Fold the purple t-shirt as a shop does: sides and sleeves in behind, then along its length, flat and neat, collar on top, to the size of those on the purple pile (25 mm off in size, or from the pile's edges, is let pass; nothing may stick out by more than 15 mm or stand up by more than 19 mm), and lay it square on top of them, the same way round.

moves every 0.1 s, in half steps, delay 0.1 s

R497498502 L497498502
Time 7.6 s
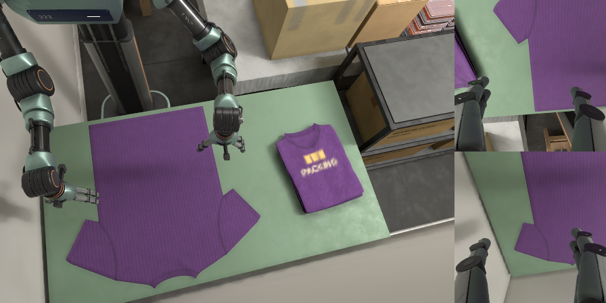C570 R396779306500600500600500507126t500425646i512574647m488574647e373728382 L517771351500600500400500493126t500575645i512426647m488426647e513738426

L510494503499500498500
L527490502496498495500
L542486503492498493500
L552484503491498492500
L560482502491498492500
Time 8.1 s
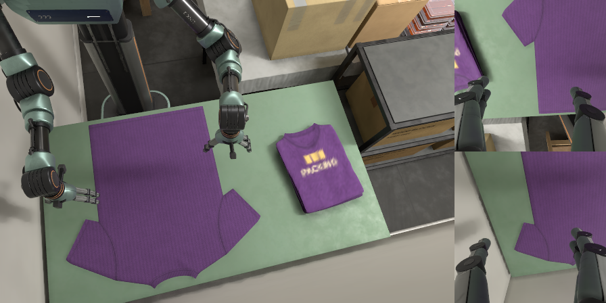C570 R396779306500600500600500507126t500425646i512574647m488574647e373728382 L525769350504600496400504492126t500575645i512426647m488426647e518734429

L564480502491496492500
L570478502492496489500
L574476502490496487500
L580476502488496487500
L580476502488496487500
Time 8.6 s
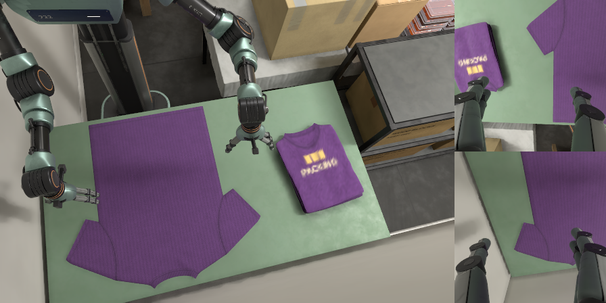C570 R396779306500600500600500507126t500425646i512574647m488574647e373728382 L542764350513599489401511488126t500575645i512426647m488426647e525726433

L582476503488496487500
L584474502488496487500
L584474502488496487500
L584476502488496487500
L580476502488498487500
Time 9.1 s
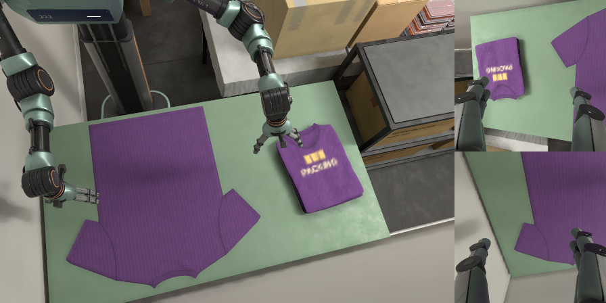C570 R396779306500600500600500507126t500425646i512574647m488574647e373728382 L565759349524595479404520483126t500575645i512426647m488426647e532715438

L581476504488496487500
L575476503489496488500
L571478501490496487500
L567480502490496487500
L560482502490498490500
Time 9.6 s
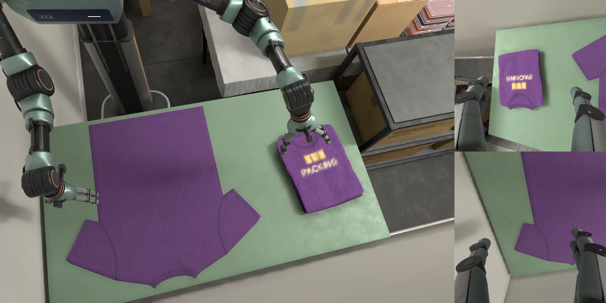C570 R396779306500600500600500507126t500425646i512574647m488574647e373728382 L586753349534589471407528478126t500575645i512426647m488426647e535709439

L552482503491498492500
L544484502494498492500
L530488503495498494500
hold
L500496503
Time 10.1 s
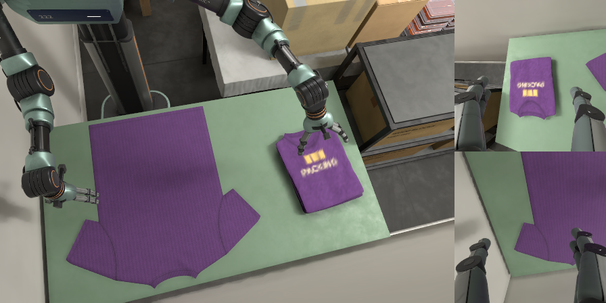C570 R396779306500600500600500507126t500425646i512574647m488574647e373728382 L599750348540585467409532474126t500575645i512426647m488426647e535708437

hold
hold
L498502511503496500500
L501510522504492502500
L505518529505486504500
L508524537506484505500
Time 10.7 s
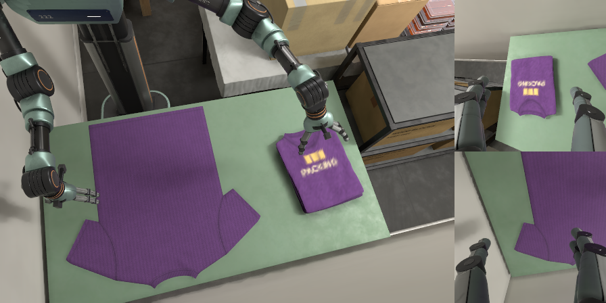C570 R396779306500600500600500507126t500425646i512574647m488574647e373728382 L599752350540586469410532472126t500575645i512426647m488426647e535708437

L506526541509482506500
L505526544509480506500
L507526545509478506500
L506526548511478504500
L504528552511476504500
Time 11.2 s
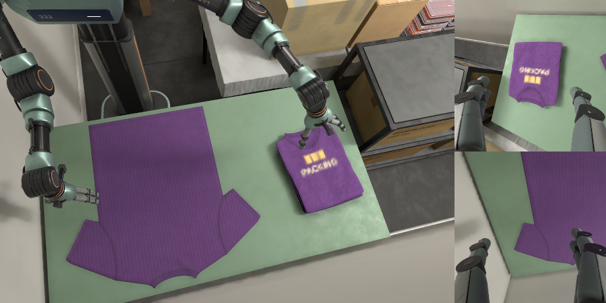C570 R396779306500600500600500507126t500425646i512574647m488574647e373728382 L602760361540590484415531458126t500575645i512426647m488426647e534710437

L504528555512474503500
L505528559512474503500
L505526559512474503500
L506526564512472503500
L502524562514472502500
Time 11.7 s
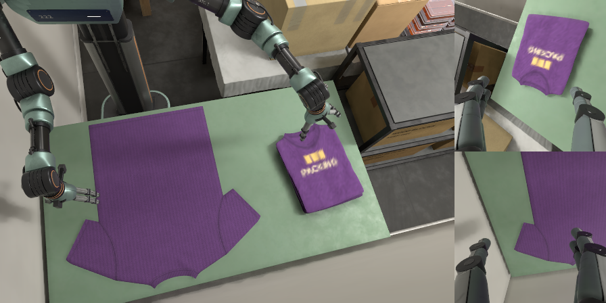C570 R396779306500600500600500507126t500425646i512574647m488574647e373728382 L605768376539592504426533442126t500575645i512426647m488426647e534711438

L500522563514472502500
L497522565514470502500
L495520566514470499500
L496518564516472498500
L496514564515472496500
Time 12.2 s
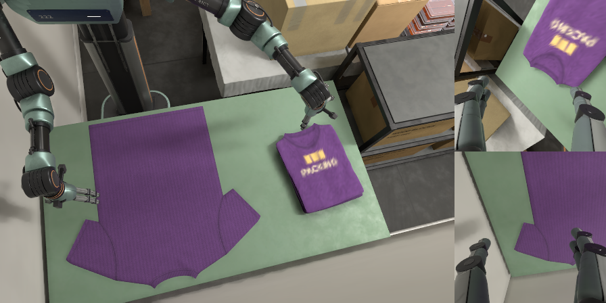C570 R396779306500600500600500507126t500425646i512574647m488574647e372728382 L605774391534591523441540430126t500575645i512426647m488426647e533713438

L493514563513472498500
L493510563515472496500
L493508560515474496500
L491506557515476496500
L490506553512476496500
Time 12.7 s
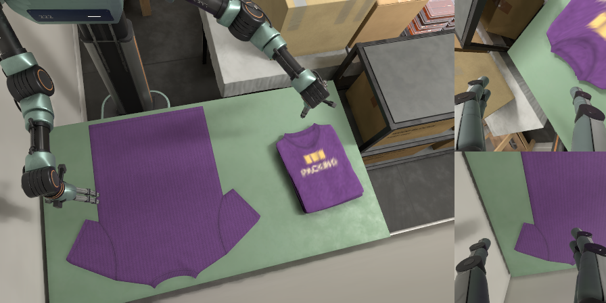C570 R396779306500600500600500507126t500425646i512574647m488574647e372728382 L604779409528585544462552423126t500575645i512426647m488426647e532715439

L490504550512478496500
L489502548514480495500
L489500546512482496500
L489500541511482494500
L491498537511484494500
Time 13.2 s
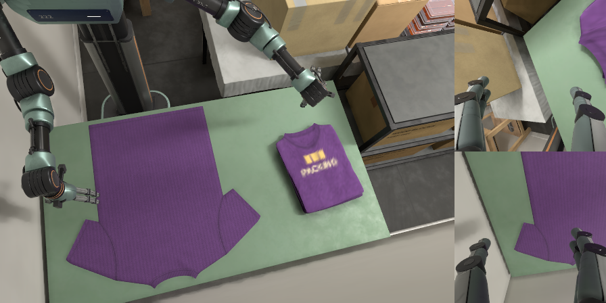C570 R396779306500600500600500507126t500425646i512574647m488574647e372728382 L603780421521579558479562424126t500575645i512426647m488426647e532716439

L490498533509486496500
L491496524505490496500
hold
L496496505
hold
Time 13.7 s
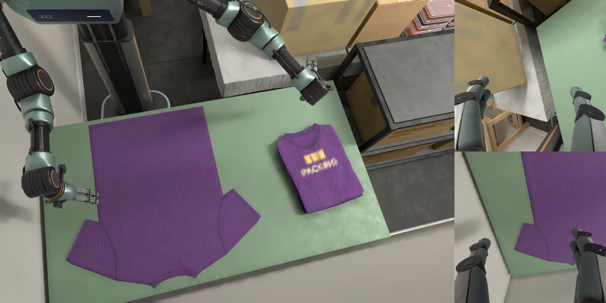C570 R396779306500600500600500507126t500425646i512574647m488574647e372728382 L601780427518575564488566426126t500575645i512426647m488426647e532716440

hold
hold
L495496504
L494494505
L492492506
hold
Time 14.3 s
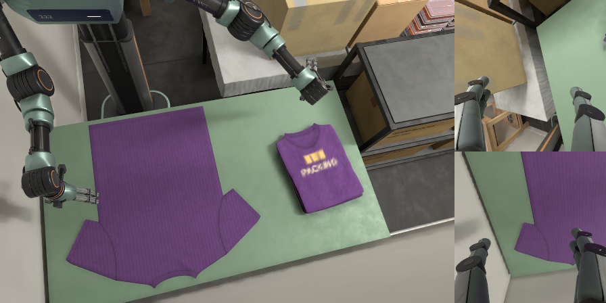C570 R396779306500600500600500507126t500425646i512574647m488574647e372728382 L601780427518575564488566426126t500575645i512426647m488426647e532716440

L495496504
hold
Rt500501500i500499500m500499500 Lt500498500i500502500m500502500
R497498502500504500500t500510500i500490500m500490500 L489504496501502502500t500490500i500510500m500510500
R494500502499510498500t500512500i500488500m500488500 L478514484500506503500t500488500i500512500m500512500
R490502500499516498500t500511500i500489500m500489500 L468522471498510504500t500489500i500511500m500511500
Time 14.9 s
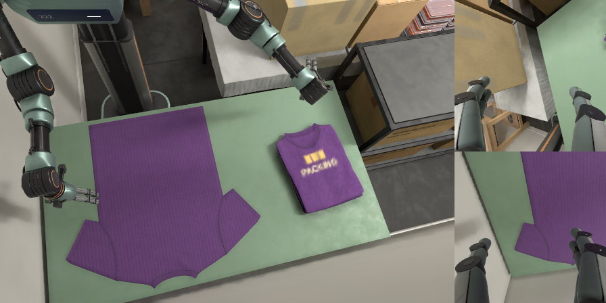C570 R396779306500600500600500505121t500430646i512568647m488568647e372728382 L600781426518575564486566427120t500569646i512432647m488432647e531717441

R487504500500518500500t500508499i500490499m500490499 L462526466499512506500t500492500i500511500m500511500
R487502500500520500500t500507500i500489500m500489500 L454530462499512506500t500493500i500511500m500511500
R489502498499520498500t500506500i500489500m500489500 L450532457498512504500t500494500i500511500m500511500
R487504500499522498500t500506500i500488500m500488500 L446532458496514505500t500494500i500511500m500511500
R487504500499524498500t500507500i500489500m500489500 L442532456496516508500t500494500i500511500m500511500
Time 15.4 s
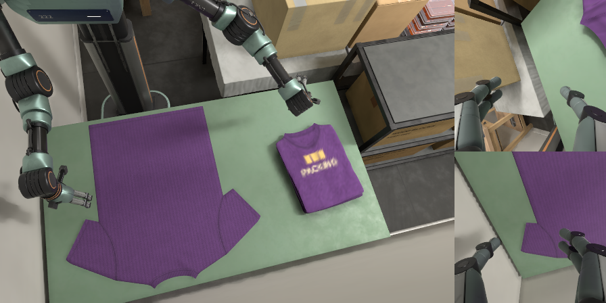C570 R394780305501600500599499488091t500443646i512552647m488552647e371729382 L589789415522576561476565428091t500557646i512448647m488448647e527724440

R487504500500526500500t500507500i500489500m500489500 L437534457495516506500t500493500i500511500m500511500
R487504500500526500500t500508500i500488500m500488500 L432534454495514506500t500492500i500512500m500512500
R484504499499528498500t500509500i500488500m500488500 L428532454495514506500t500491500i500512500m500512500
R484506499499528498500t500509500i500494500m500494500 L425532454494516505500t500491500i500510500m500510500
R483506498499530498500t500509500i500495500m500495500 L418532454492516506500t500491500i500505500m500505500
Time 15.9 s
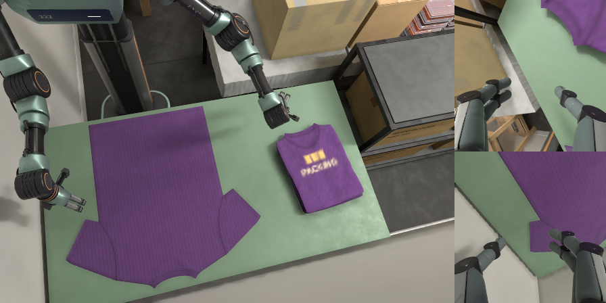C570 R391782305501600499593499464064t500454646i512535647m488535647e369730382 L572799402525580554461560430064t500546646i512465647m488465647e521734440

R484506499499530498500t500509500i500497500m500497500 L411530455490516507500t500491500i500503500m500503500
R484506499499530498500t500501500i500498500m500498500 L406526456488514507500t500493500
R484506499500532500500t500508498i500491498m500491498 L404522460488514507500t500493498i500508498m500508498
R483504498500532500500t500505500i500499500m500499500 L402518464486514508500t500496500i500501500m500501500
R483504498499532498500t500505500 L403514465484512509500t500493499i500505499m500505499
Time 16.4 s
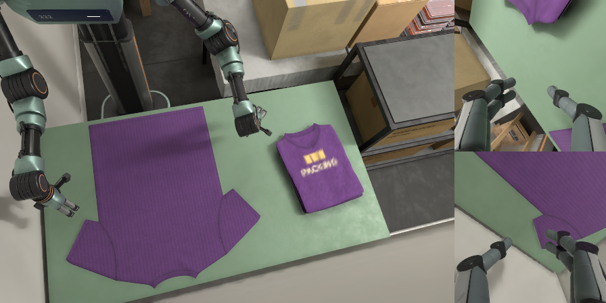C570 R387784304501600498579498439048t500464645i512529646m488529646e366731382 L548807390528586542448550431045t500534645i512472646m488472646e511743442

R483506498499532498500t500503500i500499500m500499500 L400510468484510509500t500498501i500497501m500497501
R483506498499532498500t500502500i500501500m500501500 L396506469483510510500t500499500
R483506498497532500500 L395498474480508510500
R484506499497530500500 L399492479478506511500
R484506499500530500500 L399490486480506513500
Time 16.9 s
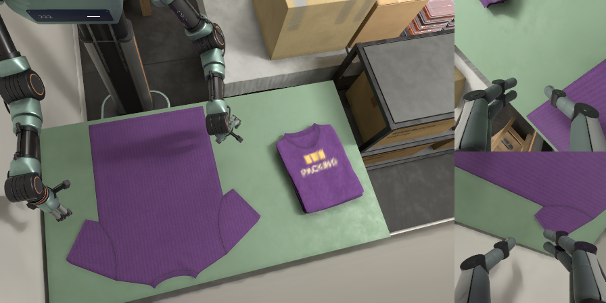C570 R383786302501600497558496419044t500468645i512529646m488529646e364733382 L522809382523594525438534429044t500532645i512470647m488470647e501750447

R484504499500532500500i500501500m500501500 L398490492480504513500
R486504498499530498500 L401488502481500515500
R486506498499530498500 L403486511481498515500
R484506499499528498500 L406484519482496516500
R486504498499528498500 L410482523482492516500
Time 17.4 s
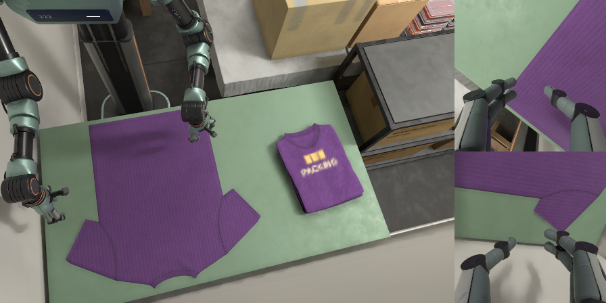C570 R380788301501600496533496406045t500468645i512530646m488530646e362733382 L495806381512599507434513426045t500532645i512470647m488470647e491755457

R486504498499526498500 L416480528485490516500
R486504498500526500500 L421478532485490516500
R487506500500524500500 L427476533488488517500
R489504498499524498500 L433476534488488517500
R490502500499522498500 L443476534489488516500
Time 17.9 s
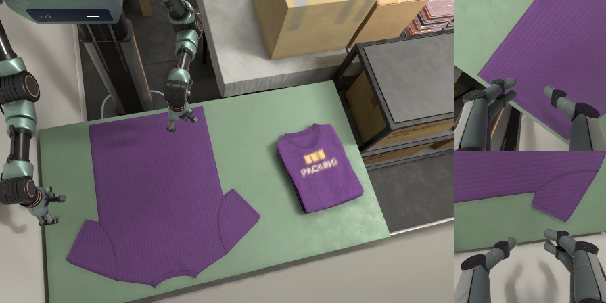C570 R377790300501600496510496401045t500468645i512530646m488530646e360733381 L474801388497600494442493419045t500532645i512470647m488470647e483755471

R490502500498520501500 L451476532492488516500
R492502499498516501500 L456476528494490515500
R492502499500516500500 L461478527494490512500
R493500500499510498500 L475484519496494508500
R497500502499504498500 L489492508
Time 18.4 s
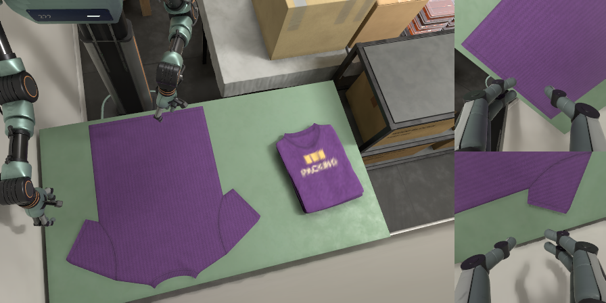C570 R375791299500600495493495400045t500468645i512530646m488530646e359733381 L462795395486598486452481415045t500532645i512470647m488470647e479752481

hold
hold
hold
hold
R498496504
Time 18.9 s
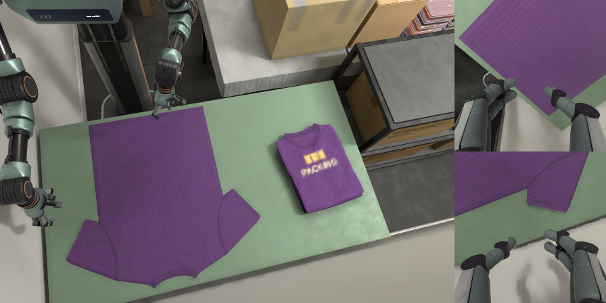C570 R375791299500600495493495400045t500468645i512530646m488530646e359733381 L462794395485598486452480415045t500532645i512470647m488470647e479752481

R496496505 L500500503
R496496505
hold
hold
hold
B500501503
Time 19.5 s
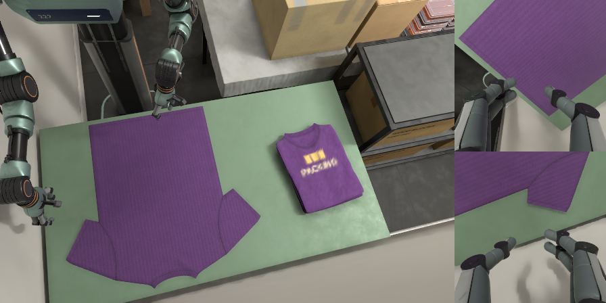C570 R374791300500600495493495400045t500468645i512530646m488530646e359734381 L462795396485598486452480415045t500532645i512470647m488470647e480752482

B500503512
B499506523
B498508533
B497511543
B497514553
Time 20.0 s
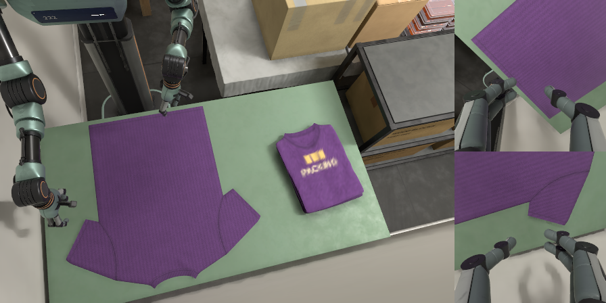C570 R389791299501600495500495400045t500468645i512530646m488530646e366734380 L469795401486598485458480411045t500532645i512470647m488470647e480752487

B497516561
B497517569
B496518575
B495520578
L500498503 B495521581
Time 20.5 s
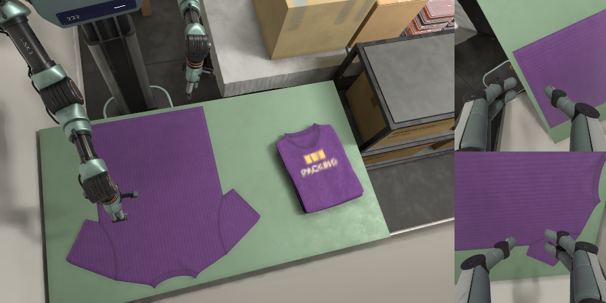C570 R437791304502600495524495403045t500468645i512530646m488530646e394734377 L490795423490598482481480404045t500532645i512470647m488470647e480752507

B495520581
B495520581
R496498501500500500500 B495520580
B496519575
B496517570
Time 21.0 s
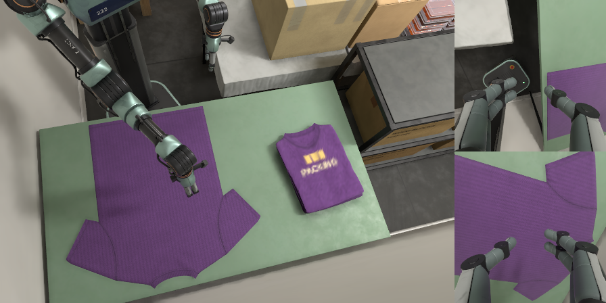C570 R496791329503600496554495416045t500468645i512530646m488530646e435734386 L509795459496598480512480403045t500532645i512470647m488470647e472752538

B496516565
B497514555
B498512547
B498509537
B499507528
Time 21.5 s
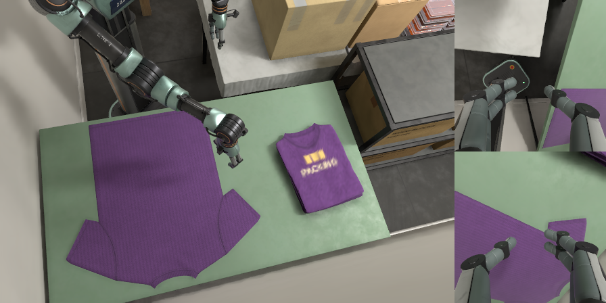C570 R527790353504600496569495428045t500468645i512530646m488530646e456734396 L515795483500598479531480407045t500532645i512470647m488470647e462752553

B500504517
hold
hold
hold
hold
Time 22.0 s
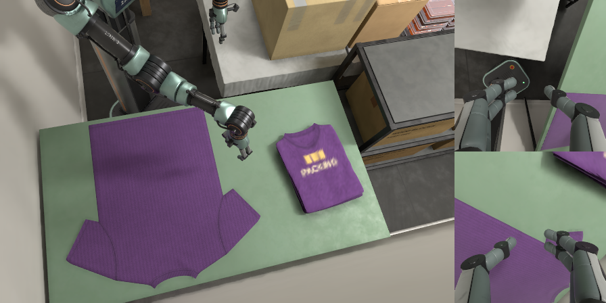C570 R531791357504600497571495430045t500468645i512530646m488530646e459734398 L515795486501598479534480408045t500532645i512470647m488470647e461752555

hold
hold
B501499500
B508494500
B519487500
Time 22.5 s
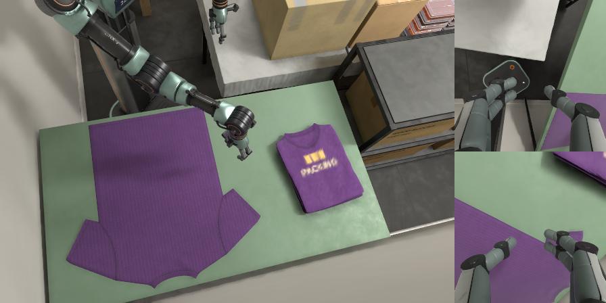C570 R531790356504600496571495430045t500468645i512530646m488530646e460734397 L515795485501598479534480408045t500532645i512470647m488470647e461752554

B531478500
B540471500
B547466500
B550465501
B552464501
